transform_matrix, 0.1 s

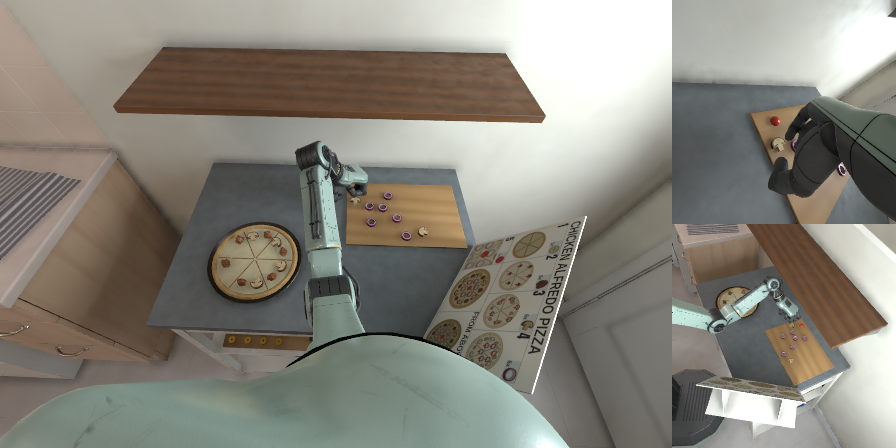R 685 280 55, -1 0 -100, 87 -50 -1, 20, tips 22 29 129, 23 83 130, 8 52 89, -13 49 80. Base. Head 26 54. Camera 97 32 772, 53 26 -81, 44 -90 0
matrix: 0.498 0.867 -0.008 0.685 0.867 -0.498 0.000 0.280 -0.004 -0.006 -1.000 0.055; gripper: 0.020; thumb: 0.022 0.029 0.129; index: 0.023 0.083 0.130; middle: 0.008 0.052 0.089; ring: -0.013 0.049 0.080
base: 0.000 0.000 0.000
head: 0.455 0.937

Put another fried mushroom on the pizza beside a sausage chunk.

matrix: 0.517 0.856 0.000 0.703 0.856 -0.517 0.004 0.266 0.003 -0.003 -1.000 0.051; gripper: 0.019; thumb: 0.023 0.029 0.129; ring: -0.013 0.049 0.079
